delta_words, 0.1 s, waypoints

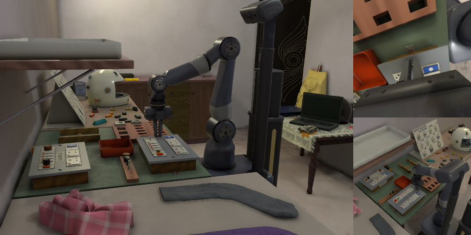R -75 417 1344, 0 100 0, 96 0 26, 8. Base. Camera 462, 0 25 97, 100 -1 0

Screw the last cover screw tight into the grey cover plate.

R near 3 cw 43 close 8 B500500500
